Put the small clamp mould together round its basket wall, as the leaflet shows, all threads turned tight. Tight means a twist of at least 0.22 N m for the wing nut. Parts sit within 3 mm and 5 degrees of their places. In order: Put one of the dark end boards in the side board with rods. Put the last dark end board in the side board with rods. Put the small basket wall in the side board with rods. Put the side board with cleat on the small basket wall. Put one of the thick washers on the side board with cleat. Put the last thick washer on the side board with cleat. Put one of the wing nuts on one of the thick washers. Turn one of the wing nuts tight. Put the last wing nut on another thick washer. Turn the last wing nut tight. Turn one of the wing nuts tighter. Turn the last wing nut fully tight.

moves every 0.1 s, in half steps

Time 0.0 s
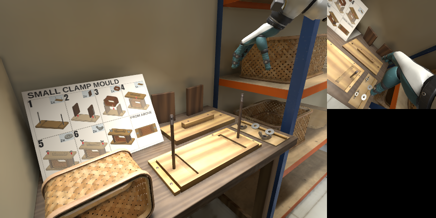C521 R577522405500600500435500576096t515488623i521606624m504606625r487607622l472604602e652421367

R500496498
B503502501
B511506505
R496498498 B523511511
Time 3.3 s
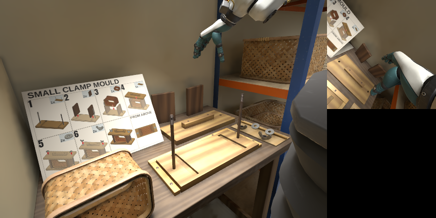C521 R545513425499598519428487568096t515488623i521606624m504606625r487607622l472604602e629427380

R539464539524500496500
R541464539524500496500
R543466539524500494500
R545468537521500492500
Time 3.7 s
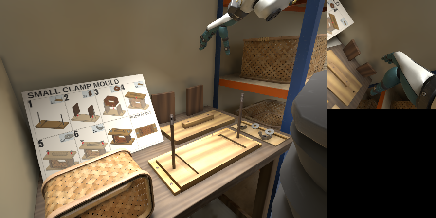C521 R553507434502594533427479565096t515488623i521606624m504606625r487607622l472604602e641437378

R547472533521502490500
R546476529521502488500
R546482525519502487500
R542488519515500485500
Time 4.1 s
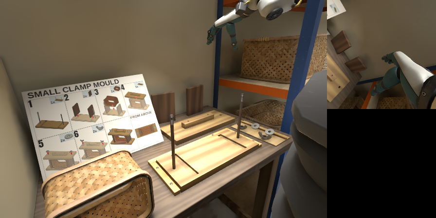C521 R562503440509589544426476563096t515488623i521606624m504606625r487607622l472604602e650452374

R537494515513500485500
R531496512511500485500
R525500508509502487500e499618480
R516504503505502488500e484620479
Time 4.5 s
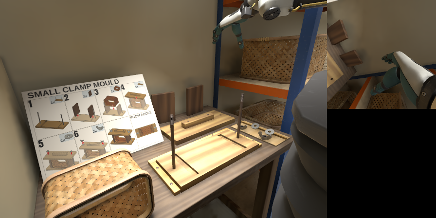C521 R569503443516585550424478562096t515488623i521606624m504606625r487607622l472604602e653471371

R508508497503500490500e473618484
R498510494499498490500
R492516495495500492500
R486526495488504499500
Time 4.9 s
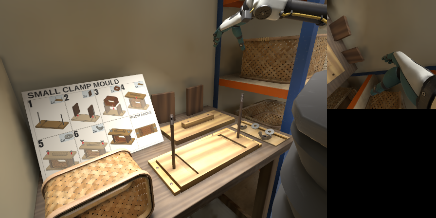C521 R569506442521585548423483562096t515488623i521606624m504606625r487607622l472604602e645493368

R478536496482508507500
R467542492477508512500
R457542489475506514500
R447540482475504514500
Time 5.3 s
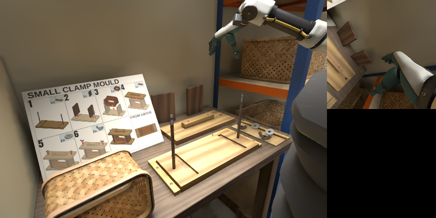C521 R563514440516593534427488568096t515488623i521606624m504606625r487607622l472604602e631509365

R440534476475502512500
R434530473475498510500
R429524469477494510500
R429518467479494510500
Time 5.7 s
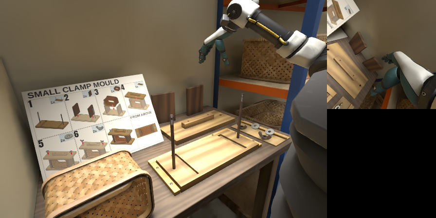C521 R550521434509598519427494568096t515488623i521606624m504606625r487607622l472604602e613518363

R431512467481492509500
R433508467482492507500
R437504467484490507500
R443500466486490507500
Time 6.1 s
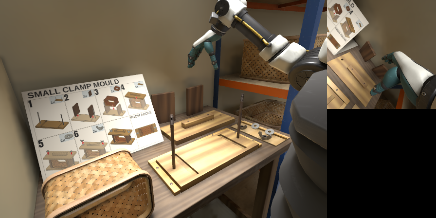C521 R538523428503600508423498564096t515488623i521606624m504606625r487607622l472604602e599521361

R452498470488490505500
R458496473490492505500
R464494479492494503500
R473494482494496502500
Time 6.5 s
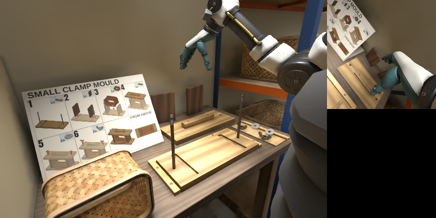C521 R530523424501600501420500560096t515488623i521606624m504606625r487607622l472604602e590522360

R483496487496496502500
hold
hold
hold
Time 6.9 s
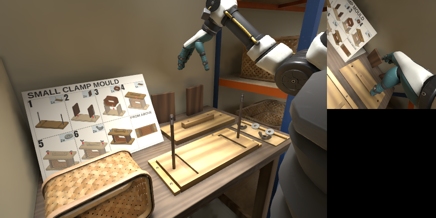C521 R529523423500600500419500559096t515488623i521606624m504606625r487607622l472604602e588522359

hold
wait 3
R500494494
R500492494
hold
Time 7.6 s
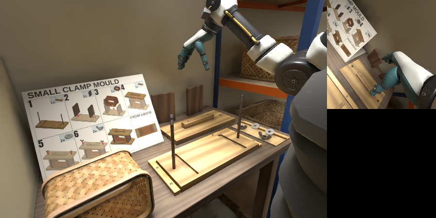C521 R528522422500600500419500559096t515488623i521606624m504606625r487607622l472604602e588522359

hold
hold
R487506511502508502500t500504501i500496501m500495500r500495500l500497502
R474516528504518504500t500512501i500488501m500488500r500488500l500491505
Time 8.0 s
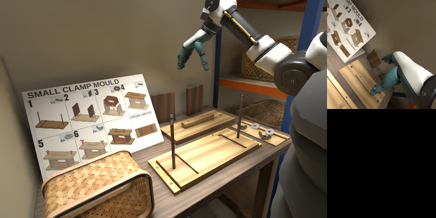C521 R527523424499600501421499561096t515490624i521603625m504603625r488603622l472603603e587522359

R457526545508530505500t500511501i500486501m500488500r500488500
R446532558511536507500t500513500i500489500m500488500r500488500l501491504
R441538563513540507500t500512500i500489500m500488500r500488500l501490503
R441540565515540507500t500512500i500490500m500488500r500488500l501490502
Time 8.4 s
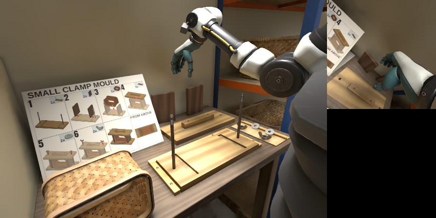C521 R517530435496600507437492578065t515507624i521586626m504587625r488587622l473589609e576521356

R441544565515542509500t500506500i500497500m500499500r500494500l500494501
R441546563515540509500t501518498i500492499m500496499r500496500l500496500
R448556556513536509500t500504500i500497500m500498500
R459560545511530507500t501516498i500489499m500492499r500499500
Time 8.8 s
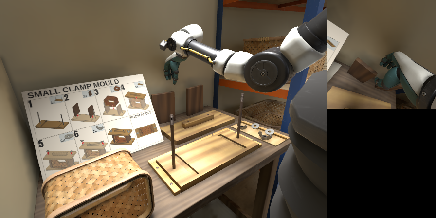C521 R507540447493598516459483589046t516519624i521579625m504582625r488581622l473583609e564517354

R478556526508518505500t499493500i500502500m500498500
R489542509t499493500
R500522500t499490501
hold
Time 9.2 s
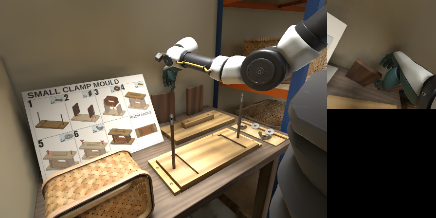C521 R504548450493598519464480591052t515514624i521581625m504580625r488581622l473583609e562516353

R502496498500502500500
hold
hold
hold
R500518496
